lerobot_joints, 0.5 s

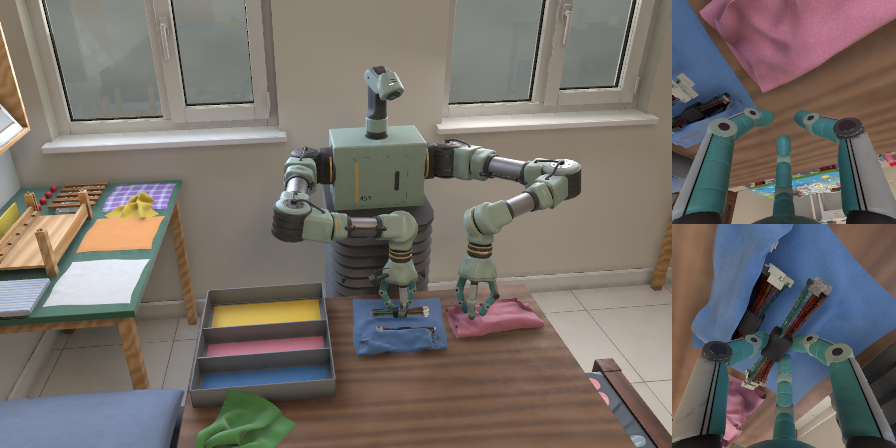R joints 93 13 -100 112 -126 98 70, 413 7 55, 8 0 -100, -100 -1 -8, 23, tips 0 -27 148, 15 8 146, -12 8 147. L joints 100 43 -104 115 -123 86 141, 503 180 95, 23 -7 -97, -3 100 -8, 29, tips 0 22 146, 19 -11 147, -20 -12 146. Torso joints 242. Base. Camera 1643 -266 973, -88 8 -47, 10 100 -2
{"right_j1.pos": 92.5, "right_j2.pos": 12.9, "right_j3.pos": -99.7, "right_j4.pos": 112.1, "right_j5.pos": -125.8, "right_j6.pos": 97.6, "right_j7.pos": 69.8, "right_grip.pos": 16, "right_thumb_x.pos": 0.0, "right_thumb_y.pos": -27.5, "right_thumb_z.pos": 148.0, "right_index_x.pos": 14.8, "right_index_y.pos": 7.7, "right_index_z.pos": 146.3, "right_middle_x.pos": -12.3, "right_middle_y.pos": 8.2, "right_middle_z.pos": 147.3, "left_j1.pos": 100.1, "left_j2.pos": 43.0, "left_j3.pos": -104.0, "left_j4.pos": 114.6, "left_j5.pos": -122.9, "left_j6.pos": 85.9, "left_j7.pos": 140.6, "left_grip.pos": 21, "left_thumb_x.pos": 0.0, "left_thumb_y.pos": 22.3, "left_thumb_z.pos": 146.2, "left_index_x.pos": 19.4, "left_index_y.pos": -11.3, "left_index_z.pos": 146.5, "left_middle_x.pos": -19.7, "left_middle_y.pos": -11.8, "left_middle_z.pos": 146.4, "t1.pos": 241.9, "forward.pos": 0.0, "left.pos": 0.0, "turn_left.pos": 0.0}

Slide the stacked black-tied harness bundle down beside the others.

{"right_j1.pos": 94.2, "right_j2.pos": 13.6, "right_j3.pos": -100.1, "right_j4.pos": 111.8, "right_j5.pos": -127.0, "right_j6.pos": 97.2, "right_j7.pos": 68.7, "right_grip.pos": 22, "right_thumb_x.pos": 0.0, "right_thumb_y.pos": -30.9, "right_thumb_z.pos": 147.9, "right_index_x.pos": 20.8, "right_index_y.pos": 10.8, "right_index_z.pos": 146.3, "right_middle_x.pos": -19.2, "right_middle_y.pos": 11.8, "right_middle_z.pos": 147.3, "left_j1.pos": 100.1, "left_j2.pos": 43.0, "left_j3.pos": -104.0, "left_j4.pos": 114.6, "left_j5.pos": -122.9, "left_j6.pos": 85.9, "left_j7.pos": 140.6, "left_grip.pos": 21, "left_thumb_x.pos": 0.0, "left_thumb_y.pos": 22.8, "left_thumb_z.pos": 146.7, "left_index_x.pos": 19.3, "left_index_y.pos": -11.2, "left_index_z.pos": 146.5, "left_middle_x.pos": -19.9, "left_middle_y.pos": -12.3, "left_middle_z.pos": 147.2, "t1.pos": 241.9, "forward.pos": -0.1, "left.pos": 0.1, "turn_left.pos": 0.0}
